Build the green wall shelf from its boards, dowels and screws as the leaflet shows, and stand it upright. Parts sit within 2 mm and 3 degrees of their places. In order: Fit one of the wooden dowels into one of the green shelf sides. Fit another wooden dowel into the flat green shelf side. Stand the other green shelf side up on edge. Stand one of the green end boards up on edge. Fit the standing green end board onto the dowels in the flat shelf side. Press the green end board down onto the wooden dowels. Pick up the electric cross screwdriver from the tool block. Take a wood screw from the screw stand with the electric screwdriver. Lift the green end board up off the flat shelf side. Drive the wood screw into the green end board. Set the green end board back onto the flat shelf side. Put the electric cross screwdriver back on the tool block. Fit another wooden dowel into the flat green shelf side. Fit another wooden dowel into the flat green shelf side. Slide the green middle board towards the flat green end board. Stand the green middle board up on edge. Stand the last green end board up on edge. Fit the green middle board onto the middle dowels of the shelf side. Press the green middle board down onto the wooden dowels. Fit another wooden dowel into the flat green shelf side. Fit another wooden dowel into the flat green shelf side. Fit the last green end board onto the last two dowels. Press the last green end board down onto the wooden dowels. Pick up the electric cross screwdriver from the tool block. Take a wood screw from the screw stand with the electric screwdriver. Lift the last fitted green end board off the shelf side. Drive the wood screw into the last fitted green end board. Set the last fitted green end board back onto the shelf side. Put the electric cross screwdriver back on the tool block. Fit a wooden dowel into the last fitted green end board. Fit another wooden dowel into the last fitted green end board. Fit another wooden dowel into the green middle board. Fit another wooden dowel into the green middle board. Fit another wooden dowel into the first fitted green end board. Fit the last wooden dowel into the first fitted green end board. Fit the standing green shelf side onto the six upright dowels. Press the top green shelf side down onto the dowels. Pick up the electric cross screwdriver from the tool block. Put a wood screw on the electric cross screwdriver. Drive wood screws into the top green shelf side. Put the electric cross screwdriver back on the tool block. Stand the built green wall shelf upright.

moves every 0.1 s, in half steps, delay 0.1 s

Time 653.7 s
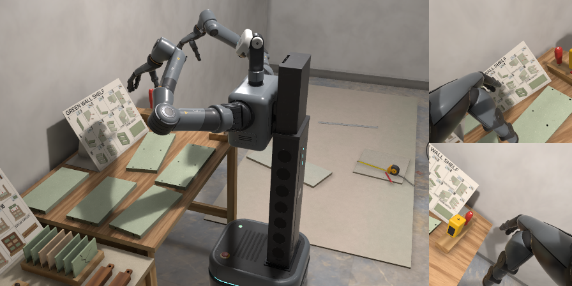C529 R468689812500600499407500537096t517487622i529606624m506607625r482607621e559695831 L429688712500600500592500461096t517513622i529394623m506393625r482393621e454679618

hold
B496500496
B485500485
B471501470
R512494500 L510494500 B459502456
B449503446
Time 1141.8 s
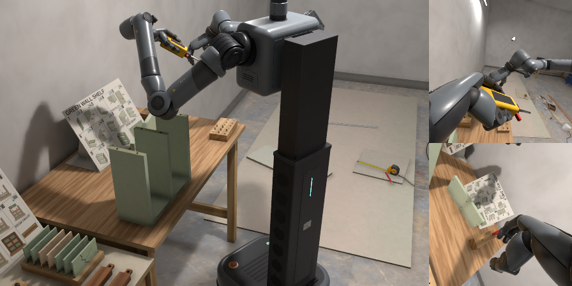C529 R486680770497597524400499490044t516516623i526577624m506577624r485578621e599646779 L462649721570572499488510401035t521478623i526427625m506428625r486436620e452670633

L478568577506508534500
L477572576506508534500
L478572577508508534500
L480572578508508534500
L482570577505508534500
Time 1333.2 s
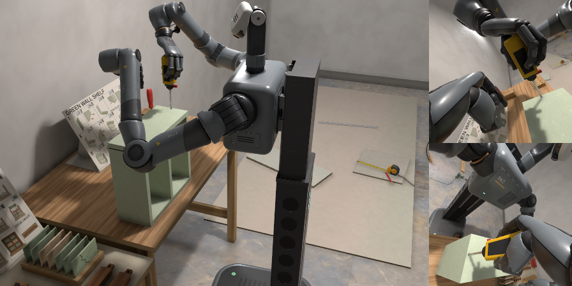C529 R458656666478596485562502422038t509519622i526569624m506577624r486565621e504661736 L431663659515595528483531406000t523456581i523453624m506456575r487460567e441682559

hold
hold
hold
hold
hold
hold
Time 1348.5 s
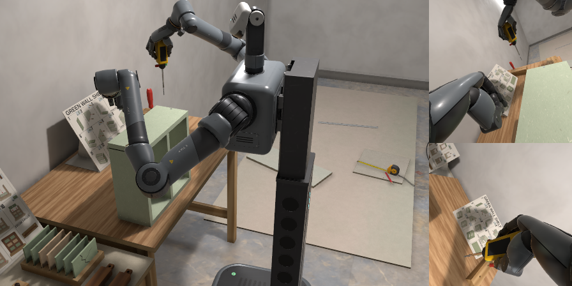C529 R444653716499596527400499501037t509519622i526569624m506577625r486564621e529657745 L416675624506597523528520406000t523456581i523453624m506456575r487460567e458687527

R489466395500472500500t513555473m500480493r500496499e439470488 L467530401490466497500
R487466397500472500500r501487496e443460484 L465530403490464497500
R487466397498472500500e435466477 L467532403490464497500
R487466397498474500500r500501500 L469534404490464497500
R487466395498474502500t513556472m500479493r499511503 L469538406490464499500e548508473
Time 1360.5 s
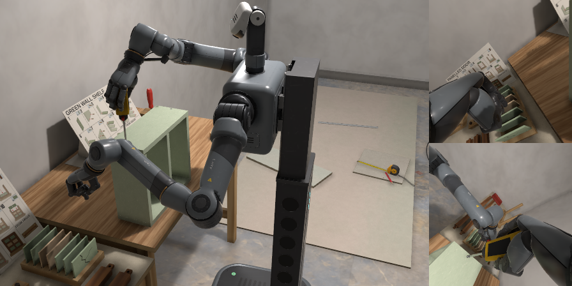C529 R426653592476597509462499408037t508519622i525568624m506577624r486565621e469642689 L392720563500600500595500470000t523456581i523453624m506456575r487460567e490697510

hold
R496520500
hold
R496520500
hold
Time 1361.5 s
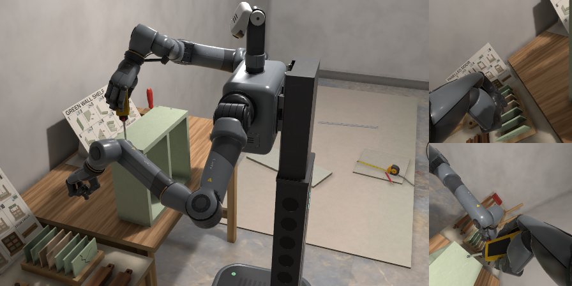C529 R426653592476597509462499408037t508519622i525568624m506577624r486565621e469642689 L392720563500600500595500470000t523456581i523453624m506456575r487460567e490697510

hold
hold
hold
hold
hold
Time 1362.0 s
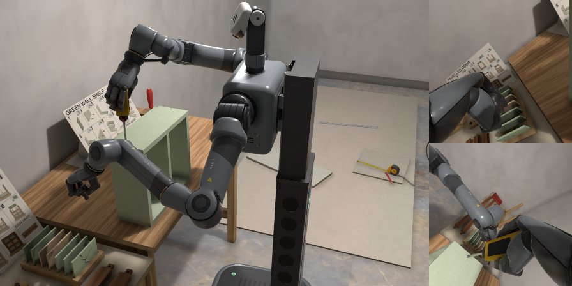C529 R426653592476597509462499408037t508519622i525568624m506577624r486565621e469642689 L392720563500600500595500470000t523456581i523453624m506456575r487460567e490697510

hold
hold
hold
hold
hold
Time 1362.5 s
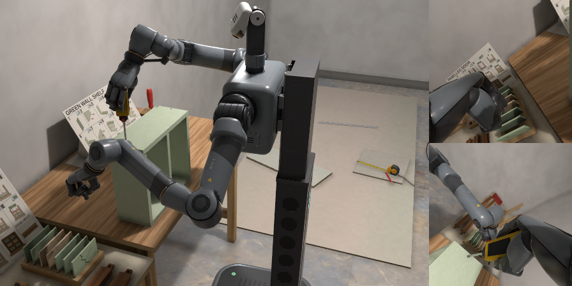C529 R426653592476597509462499408037t508519622i525568624m506577624r486565621e469642689 L392720563500600500595500470000t523456581i523453624m506456575r487460567e490697510

hold
hold
hold
hold
hold
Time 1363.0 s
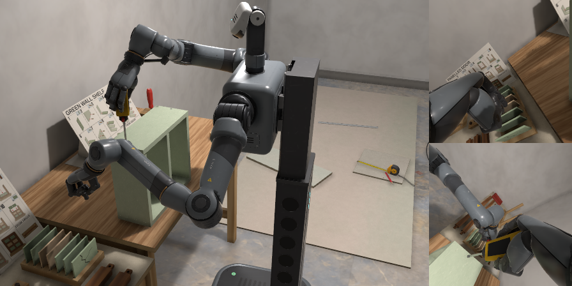C529 R426654592476597509462499408037t508519622i525568624m506577624r486565621e469642689 L392720563500600500595500470000t523456581i523453624m506456575r487460567e490697510

hold
hold
hold
hold
hold
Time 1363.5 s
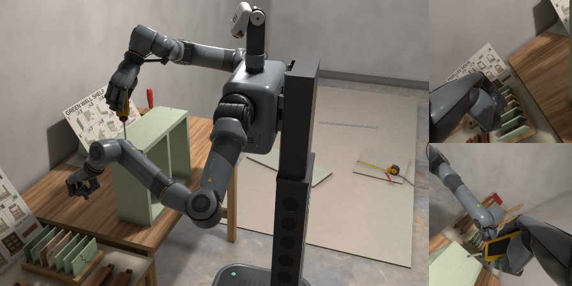C529 R426654592476597509462499408037t508519622i525568624m506577624r486565621e469642689 L392720563500600500595500470000t523456581i523453624m506456575r487460567e490697510

R498516500
hold
R496518502
hold
hold
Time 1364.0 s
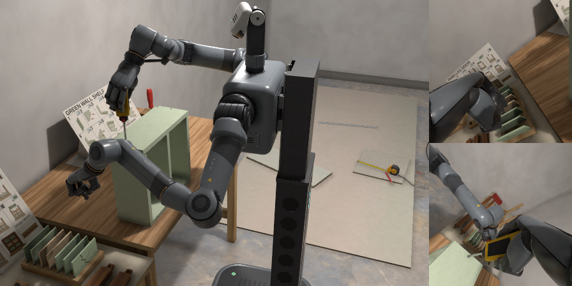C529 R426654592476597509462499408037t508519622i525568624m506577624r486565621e469642690 L392720563500600500595500470000t523456581i523453624m506456575r487460567e490697510

R496520500
hold
hold
R496522500
hold
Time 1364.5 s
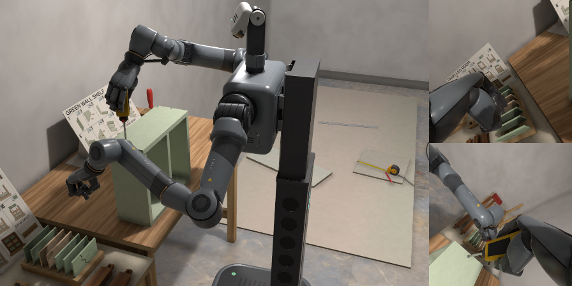C529 R426654592476597509462499407037t508519622i525568624m506577624r486565621e469642690 L392720563500600500595500470000t523456581i523453624m506456575r487460567e490697510

hold
R496522502
R496524502
hold
hold
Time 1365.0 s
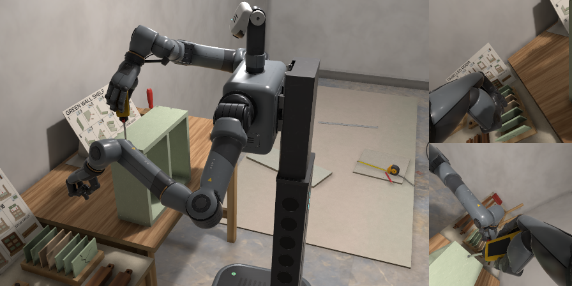C529 R427654592476597509462499407037t508519622i525568624m506577624r486565621e469643690 L393720563500600500595500470000t523456581i523453624m506456575r487460567e490697510

R494524500
hold
R494526500
hold
hold
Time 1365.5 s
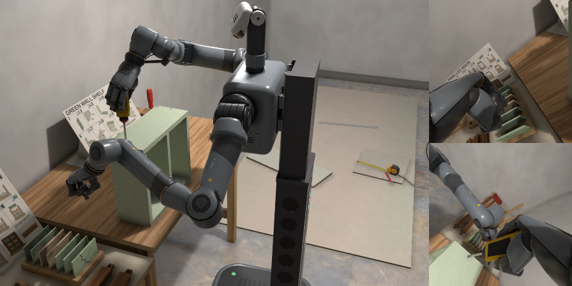C529 R426654592476597509462499407037t507519622i525568624m506577624r486565621e469643690 L393720563500600500595500470000t523456581i523453624m506456575r487460567e490697510

R494526502
hold
R494526502
R494528502
hold
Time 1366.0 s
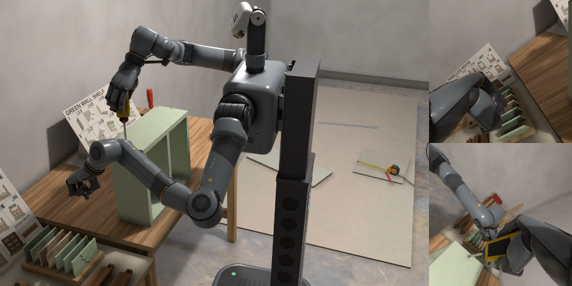C529 R427655592476597509462499407037t507519622i525568624m506577624r486565621e469643690 L393720563500600500595500470000t523456581i523453624m506456575r487460567e490697510

hold
R494528502
hold
R494528502
hold
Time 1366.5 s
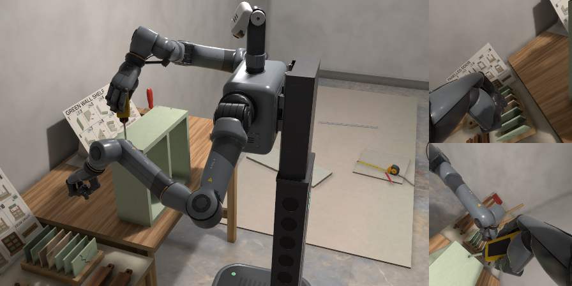C529 R427655592475597508463498407037t507519622i525568624m506577624r486565621e469643690 L393720563500600500595500470000t523456581i523453624m506456575r487460567e490697510

R492530499
hold
R494530502
hold
R492530501
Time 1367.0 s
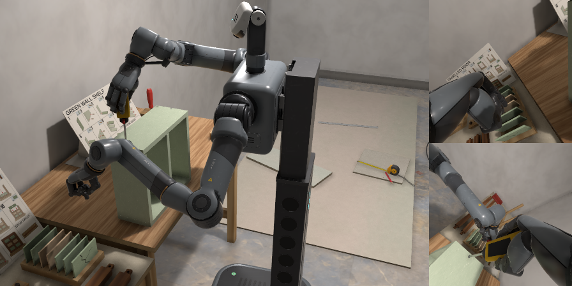C529 R427655592475597508463498407037t507519622i525568624m506577624r486565621e469644690 L393720563500600500595500470000t523456581i523453624m506456575r487460567e490697510

R492530501
hold
R492530501
R492532501
hold
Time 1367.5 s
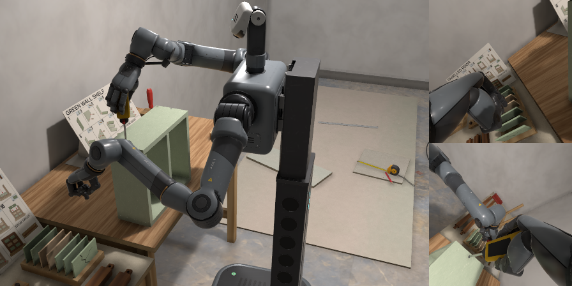C529 R427656592475597508463498407037t507519622i525568624m506577624r486565621e469644690 L393720563500600500595500470000t523456581i523453624m506456575r487460567e490697510

hold
R492532501
hold
hold
hold
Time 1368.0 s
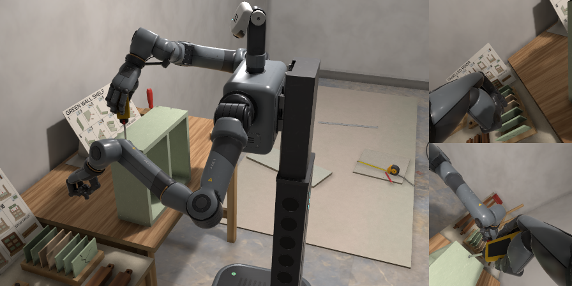C529 R427656591475597508463498407037t506519622i525568624m506577624r486566621e469644690 L393720563500600500595500470000t523456581i523453624m506456575r487460567e490697510

hold
hold
hold
hold
hold
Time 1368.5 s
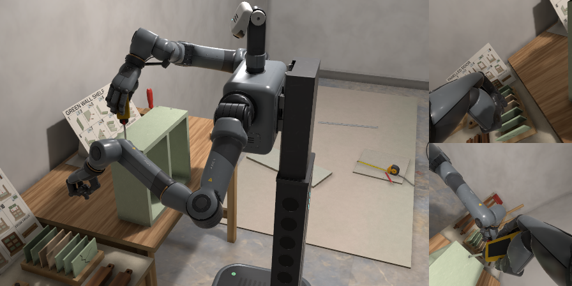C529 R427656591475597508463498407037t506519622i525568624m506577624r486566621e469644690 L393720563500600500595500470000t523456581i523453624m506456575r487460567e490697510

hold
hold
hold
hold
hold
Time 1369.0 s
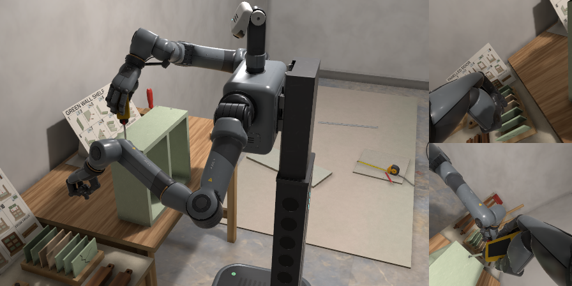C529 R427656591475597508463498407037t506519622i525568624m506577624r486566621e469644690 L393720563500600500595500470000t523456581i523453624m506456575r487460567e490697510

hold
hold
hold
hold
hold
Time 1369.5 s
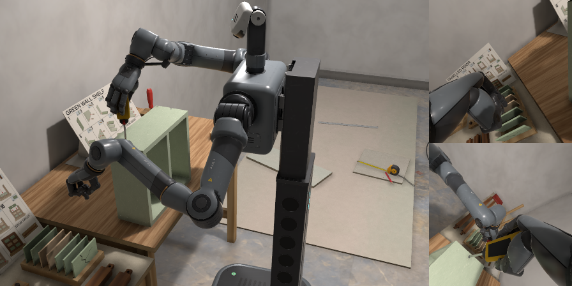C529 R427656591475597508463498407037t506519622i525568624m506577624r486566621e469644690 L393720563500600500595500470000t523456581i523453624m506456575r487460567e490697510

hold
hold
hold
R494530504
hold
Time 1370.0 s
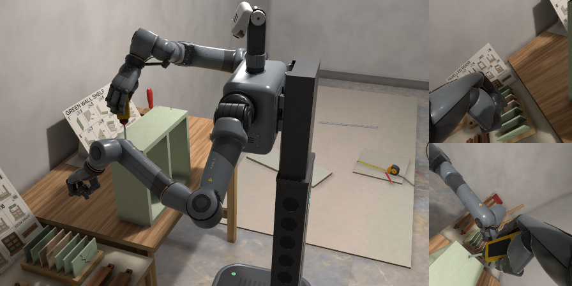C529 R427656591475597508463498407037t506519622i525568624m506577624r486566621e469644690 L393720563500600500595500470000t523456581i523453624m506456575r487460567e490697510

hold
hold
hold
hold
hold
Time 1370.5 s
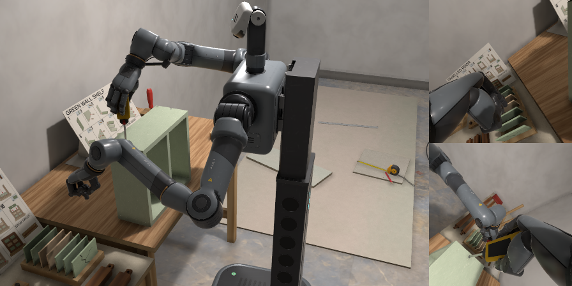C529 R427656591475597508463498407037t506519622i525568624m506577624r486566621e469644690 L393720563500600500595500470000t523456581i523453624m506456575r487460567e490697510

hold
hold
hold
hold
hold
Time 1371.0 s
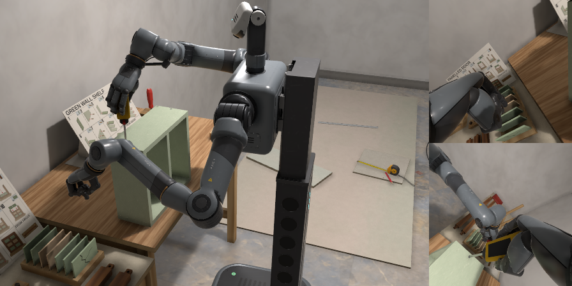C529 R427656591475597508463498407037t506519622i525568624m506577624r486566621e469644690 L393720563500600500595500470000t523456581i523453624m506456575r487460567e490697510

hold
hold
hold
hold
hold
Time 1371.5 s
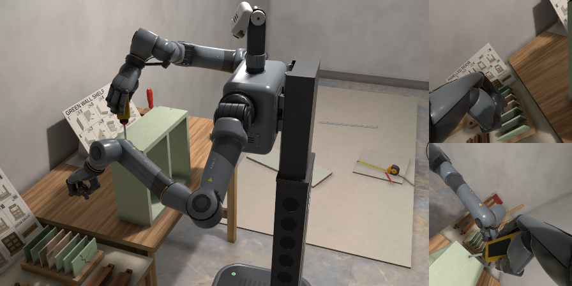C529 R427656591475597508463498407037t506519622i525568624m506577624r486566621e469644690 L393720563500600500595500470000t523456581i523453624m506456575r487460567e490697510

hold
hold
hold
R492530501
hold
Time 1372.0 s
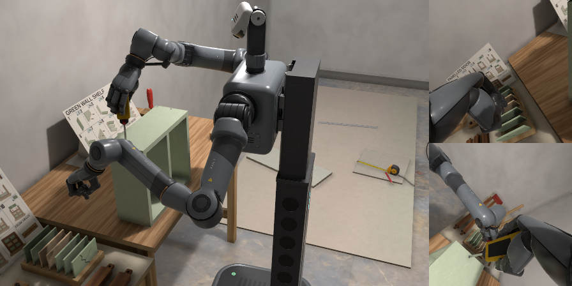C529 R427656591475597508463498407037t506519622i525568624m506577624r486566621e469644690 L393720563500600500595500470000t523456581i523453624m506456575r487460567e490697510

R492532503
hold
hold
hold
hold
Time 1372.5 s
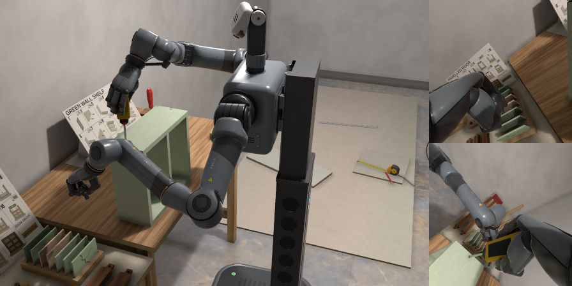C529 R427656591475597508463498407037t506519622i525568624m506577624r486566621e469644690 L393720563500600500595500470000t523456581i523453624m506456575r487460567e490697510

hold
hold
hold
hold
hold
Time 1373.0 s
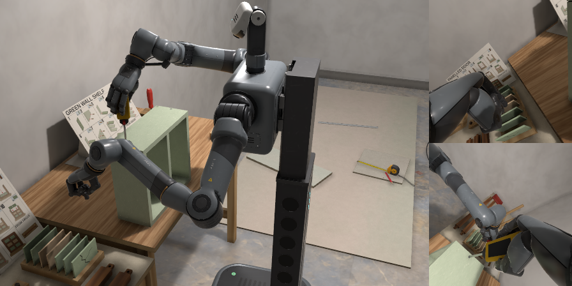C529 R427656591475597508463498407037t506519622i525568624m506577624r486566621e469644690 L393720563500600500595500470000t523456581i523453624m506456575r487460567e490697510

hold
hold
hold
hold
hold
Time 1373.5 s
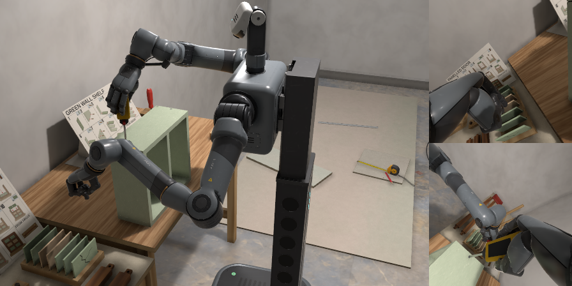C529 R427656591475597508463498407037t506519622i525568624m506577624r486566621e469644690 L393720563500600500595500470000t523456581i523453624m506456575r487460567e490697510

hold
hold
hold
hold
hold
